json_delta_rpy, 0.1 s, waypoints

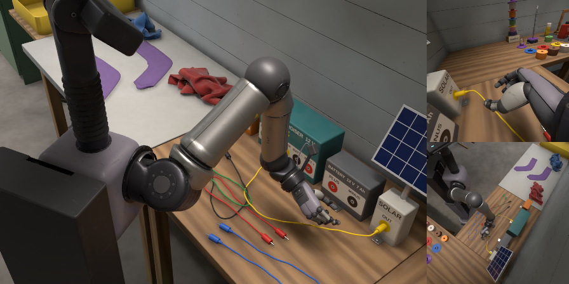R 335 -456 101, 35 -73 -58, -92 -39 -6, 20, tips 13 16 104, 12 62 105, 5 37 62, -8 34 56. Base. Camera -512 -517 974, 71 32 -63, 42 -91 0

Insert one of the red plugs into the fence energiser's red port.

{"arm": {"position": {"x": -3.1, "y": 38.8, "z": -2.5}, "rotation": {"roll": 2.4, "pitch": 1.5, "yaw": -13.7}, "thumb": {"thumb_x": 0.2, "thumb_y": -0.3, "thumb_z": 0.1}, "index": {"index_x": 0.1, "index_y": 0.3, "index_z": 0.1}, "middle": {"middle_x": 0.0, "middle_y": 0.1, "middle_z": 0.0}, "ring": {"ring_x": 0.0, "ring_y": 0.2, "ring_z": 0.4}}, "base": {"forward": 0.4, "left": -0.2, "turn_left": 0.0}}
